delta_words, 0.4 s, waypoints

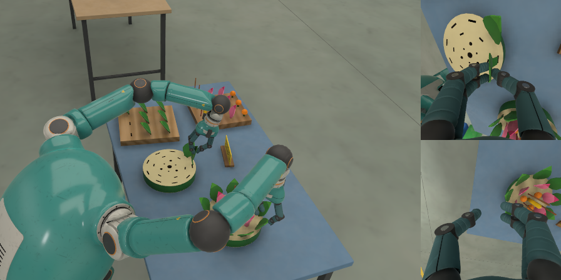R 243 996 839, 0 100 -1, -61 1 79, 34, tips 0 -26 146, 12 25 147, -12 25 147. L 29 1132 1272, -33 94 -3, 94 33 10, 0, tips 0 8 145, 12 -9 146, -12 -9 147. Base. Camera 2024, 5 65 76, 100 -8 0

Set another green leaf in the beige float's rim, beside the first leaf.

R right 0 close 1t500500500i500500500m500500500 L left 1 down 11 near 2t500491495i500508497m500508497 B500500500
